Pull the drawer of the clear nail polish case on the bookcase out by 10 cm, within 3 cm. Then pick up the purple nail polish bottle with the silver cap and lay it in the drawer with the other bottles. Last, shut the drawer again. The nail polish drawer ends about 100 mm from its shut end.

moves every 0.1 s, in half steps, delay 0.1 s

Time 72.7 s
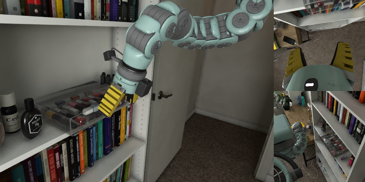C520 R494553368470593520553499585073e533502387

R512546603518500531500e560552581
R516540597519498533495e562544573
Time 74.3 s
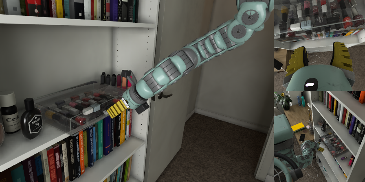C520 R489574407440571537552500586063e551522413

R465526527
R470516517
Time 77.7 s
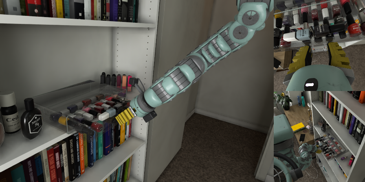C520 R498578402439570537552500586041e556527411

R510502490
hold
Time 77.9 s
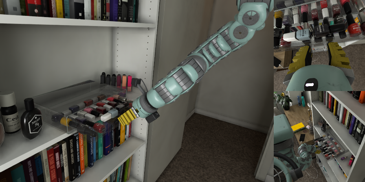C520 R499578402439570537552500586041e557527411

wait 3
R502500499500500500500
hold
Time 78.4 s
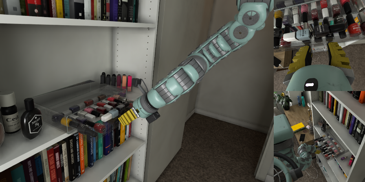C520 R499578402439570537552500586041e557527411

hold
hold
R502500499500500500516
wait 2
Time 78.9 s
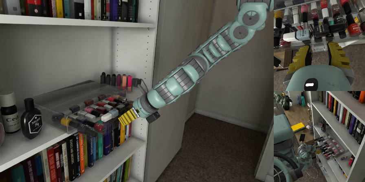C520 R499578402439570537552500586041e557527411

hold
hold
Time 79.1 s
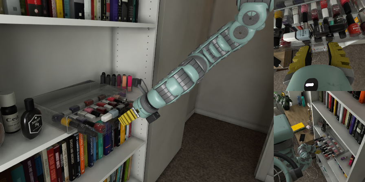C520 R500578402439570537552499586042e557527411

hold
hold
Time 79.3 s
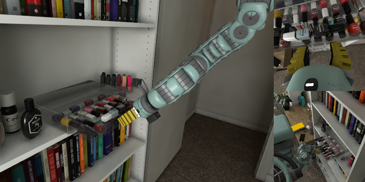C520 R500578402439570537552500586056e557527411

hold
R499498498
R504480495496500497500
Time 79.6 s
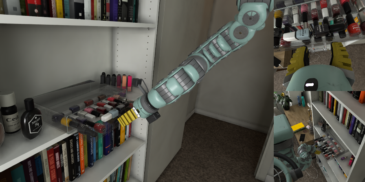C520 R500578402439570537552500586056e557527411

R510460497495500496495
R510438517495500496500
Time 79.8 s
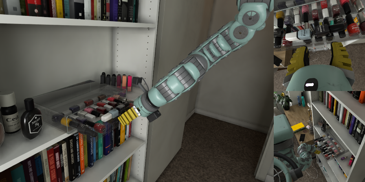C520 R500576401440571536552501586056e557527411

R507430542495500496491
R503436570496500497500
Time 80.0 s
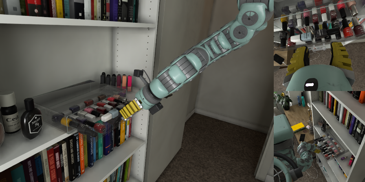C520 R502567404441573534552502586050e558520417

R502454584496500497494
R503474599497500499500e549486555
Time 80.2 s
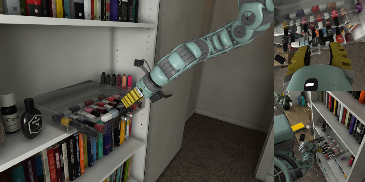C520 R502562412442574533552502586045e561516423

R505486607497500502496e564506544
R506494616497502504500e565516534
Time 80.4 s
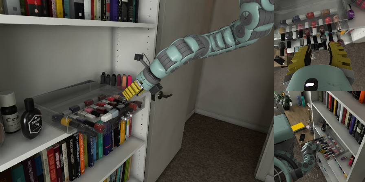C520 R502561419442575532551503586044e563516425

R506494616496502505497e555514529
R503500615496500505500e538510531
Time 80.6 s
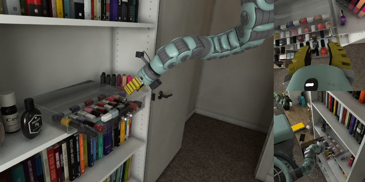C520 R503560431441575532552505585042e570517429

R498506614495498503497e522508531
R493512610496498500500e503498537
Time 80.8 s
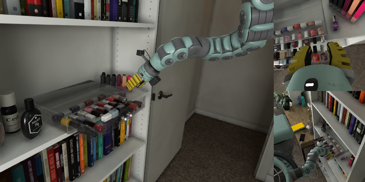C520 R503560442440575530552507585040e574518432

R492518608496500500500e490500535
R489516591496500500500e483502528
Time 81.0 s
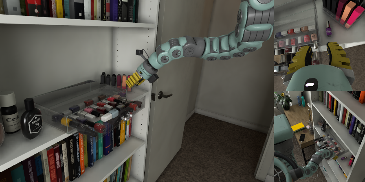C520 R502563455441576528551509585040e573518437

R493514568
R497508539497500499500
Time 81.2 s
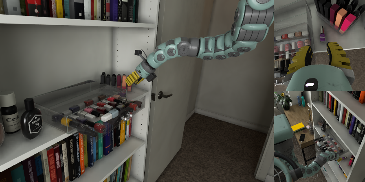C520 R501564461441576526551510585040e572519439

R500504516
hold
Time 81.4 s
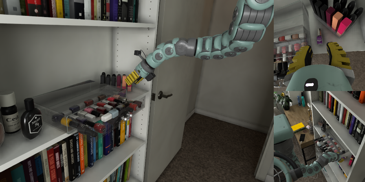C520 R501564465441576526551511585040e571519440

hold
hold
R484516509500502500500
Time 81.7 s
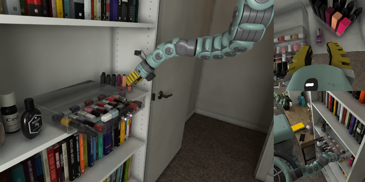C520 R501564465441576526551511585040e571519440

R469532518500504500505
R454544524500506500500
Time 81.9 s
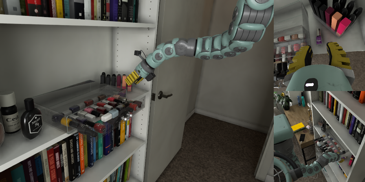C520 R500565465441576526552511585040e570519440

R455548526502508499506
R462548519
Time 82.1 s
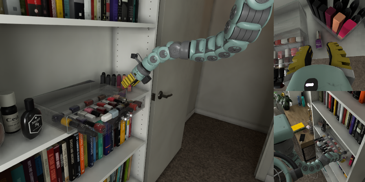C520 R495571469441576527554511584045e560523438

R476542511
R488536507
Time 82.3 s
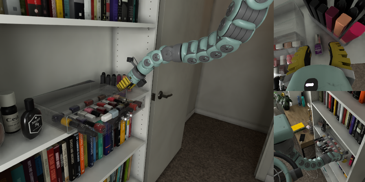C520 R492575470442576528555511583047e557523437

R493530504
R496518500
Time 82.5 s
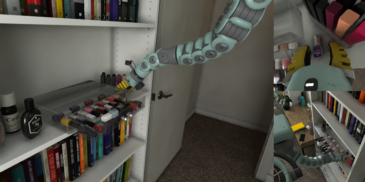C520 R490579471442576529555511583047e553525436

R497506502
hold
